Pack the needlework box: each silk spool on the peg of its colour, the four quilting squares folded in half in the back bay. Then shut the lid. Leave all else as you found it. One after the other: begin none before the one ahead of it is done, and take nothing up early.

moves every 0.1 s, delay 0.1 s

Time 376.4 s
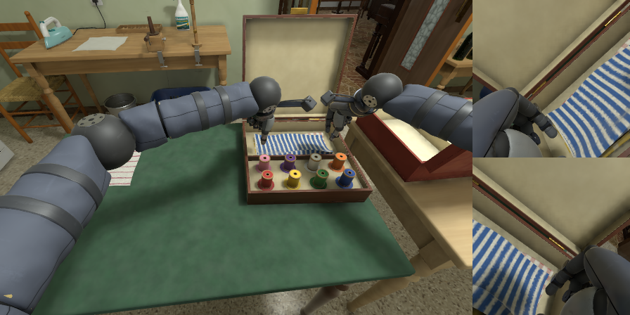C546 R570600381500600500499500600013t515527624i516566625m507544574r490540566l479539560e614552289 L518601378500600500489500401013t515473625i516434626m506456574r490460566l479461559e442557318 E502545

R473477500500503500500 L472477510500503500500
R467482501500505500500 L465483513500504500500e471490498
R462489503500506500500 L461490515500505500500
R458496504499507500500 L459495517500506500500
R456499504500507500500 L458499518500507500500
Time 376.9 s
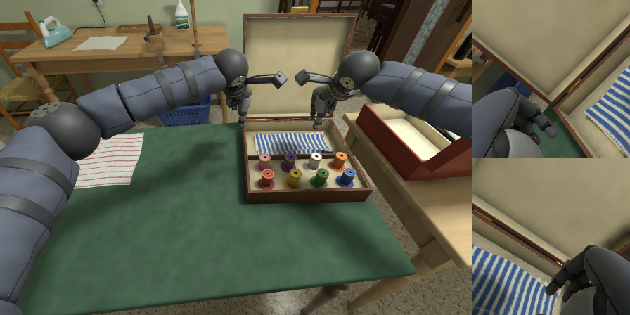C546 R552592382500600500509500600013t515527624i516566625m507544574r490540566l479539560e604547298 L499592386500600500480500402013t515473625i516434626m506456574r490460566l479461559e427553317 E502545

R455500504500508500500 L457500519500507500500
R455500504500508500500 L457500519500507500500
R455500504500508500500 L457500518500507500500
R456501504500508500500 L457501518500507500500e481499494
R457502505500507500500 L458502519500507500500
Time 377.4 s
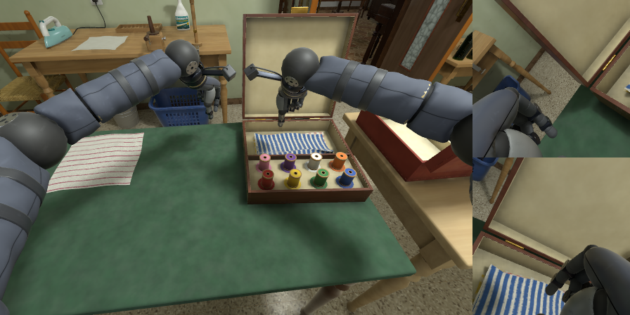C546 R527592384500600500524500597013t515527624i516566625m507544574r490540566l479539560e585546309 L476592396500600500467500405013t515473625i516434626m506456574r490460566l479461559e414554314 E502545

R460504506500507500500 L461503520500507500500
R463507508500506500500 L465507520500506500500
R467509510500505500500 L469509520501505500500
R473511511500505500500 L473511520501504500500
R479509509500504500500 L480509516500503500500
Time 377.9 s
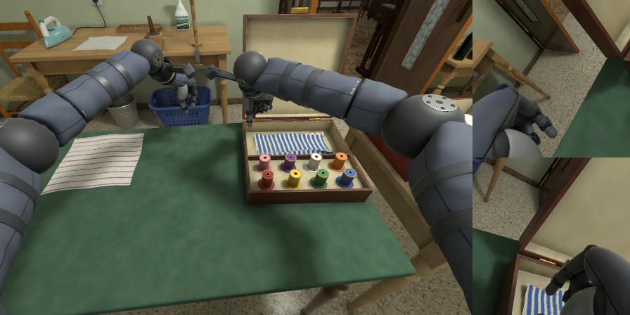C546 R508596389500600499534501594013t515527624i516566625m507544574r490540566l479539560e562548314 L457596407500600500458500409013t515473625i516434626m506456574r490460566l479461559e414557313 E502545

R486506506 L487507510500502501500
R493504503500501500500 L494503505
L498501502
R500500500
hold
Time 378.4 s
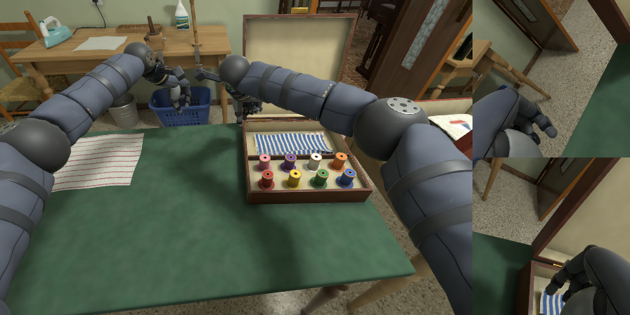C546 R504598391500600499537501593013t515527624i516566625m507544574r490540566l479539560e556549314 L453598410500600500456500410013t515473625i516434626m506456574r490460566l479461559e416557314 E502545

hold
B499500504
B495500514
B490500529
R497498498 L497498498 B485499544
B481499556
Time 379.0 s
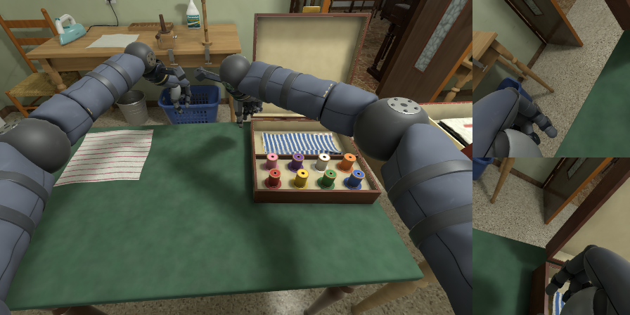C546 R504598391500600499537501593013t515527624i516566625m507544574r490540566l479539560e556549314 L453599410499600500456500410013t515473625i516434626m506456574r490460566l479461559e416557314 E502545

R497499499 L497499498 B477499564
B475498569
R500499499 L500499499 B475498573
B475498570
B477499564
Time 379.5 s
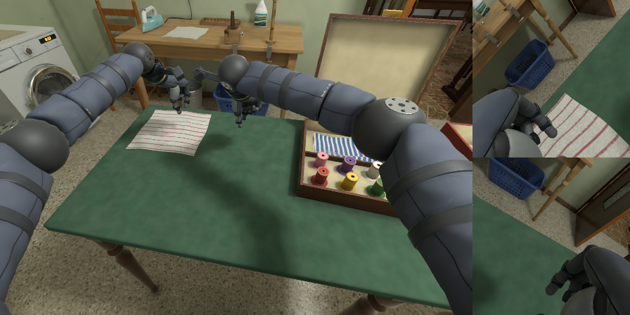C546 R503598391500600499536501593013t515527624i516566625m507544574r490540566l479539560e556549314 L453598410500600500456500410013t515473625i516434626m506456574r490460566l479461559e416557314 E502545

B480499556
R503501500 L503500500 B484499546
B488499534
R502501501 L502501501 B493500519
B501500506
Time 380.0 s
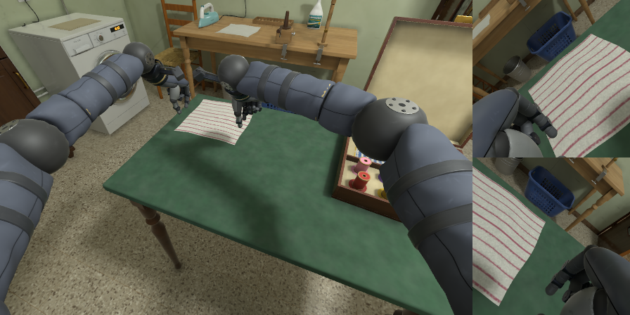C546 R504598391500600499537501593013t515527624i516566625m507544574r490540566l479539560e556549315 L453598410500600500456500410013t515473625i516434626m506456574r490460566l479461559e416558314 E502545

R503500501 L504500502 B514500499
R503501502 B529500499
B542500501
B549500501
R499502502500500500500 B551500501
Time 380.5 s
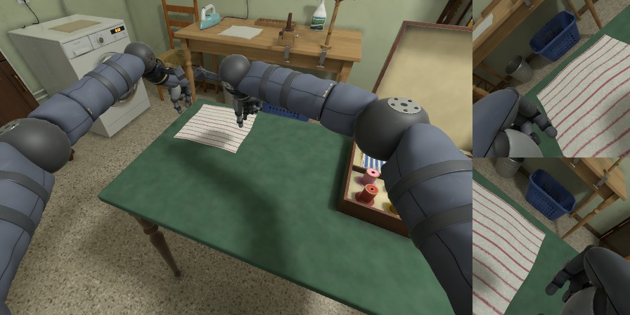C546 R504598391500600499537501593013t515527624i516566625m507544574r490540566l479539560e556548314 L453598410500600500456500410013t515473625i516434626m506456574r490460566l479461559e417557314 E502545

B547500501
B537500501
B523500500
hold
hold
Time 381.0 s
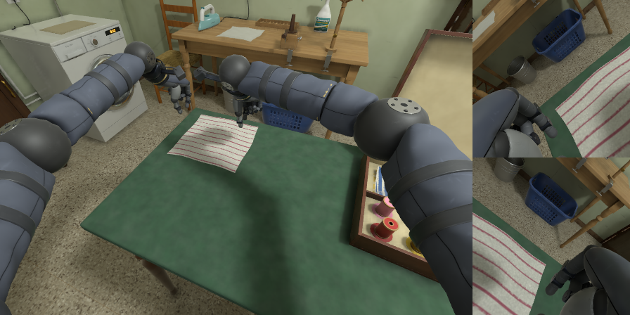C546 R504599390500600498537501593013t515527624i516566625m507544574r490540566l479539560e556548312 L453599409500600499456499410013t515473625i516434626m506456574r490460566l479461559e417557312 E502545

hold
L500497496
hold
hold
hold
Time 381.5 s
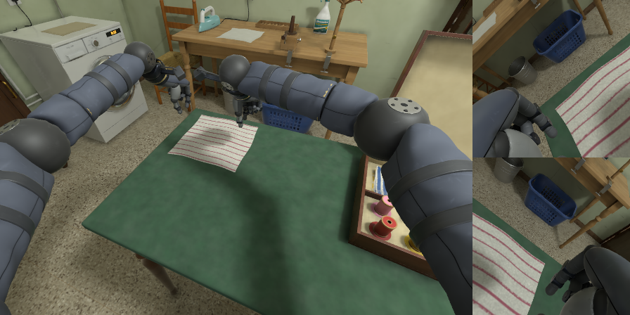C546 R504599391500600499537501593013t515527624i516566625m507544574r490540566l479539560e556548314 L453599410500600500456500410013t515473625i516434626m506456574r490460566l479461559e416557313 E502545

hold
hold
hold
R501506501t500493500i500507500 L500506501t500505500i500495500
R501511501t500489500i500512500 L501511501t500511500i500488500
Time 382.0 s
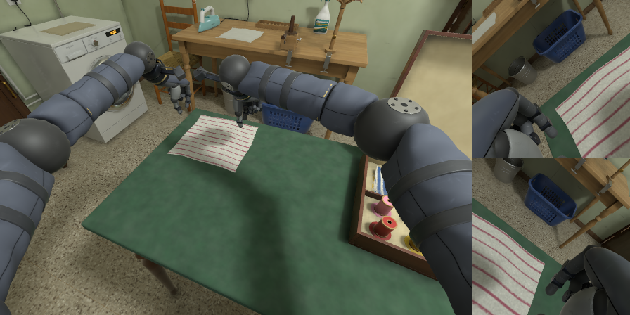C546 R504599391500600499537501593016t515525624i516568625m507544574r490540566l479539560e556549314 L453599410500600500456500410014t515474625i516433626m506456574r490460566l479461559e416558314 E502545

R502518501 L502517501
R502523501500501500500 L503523501500501500500
R503526501 L503527501
R502527501 L503527502500501499500
R503526501500501500500 L503527502
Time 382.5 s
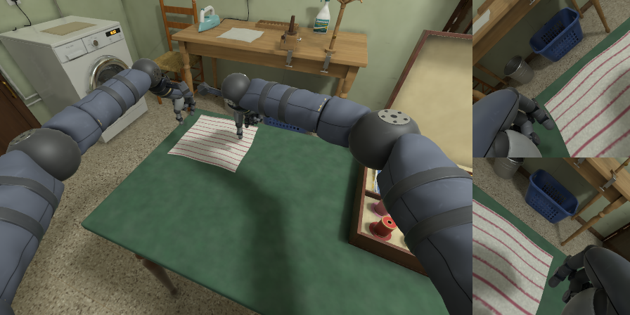C546 R505611392500600499537501593030t515516624i516578625m507544574r490540566l479539560e556555314 L455612411500600500455500411029t515484625i515422626m506456574r490460566l479461559e419564314 E502545

R502525501 L503525502
R502522501 L502521501
R501518501 L501518500501501500500
R500514500 L500514500
R499511499 L500511500500500500500
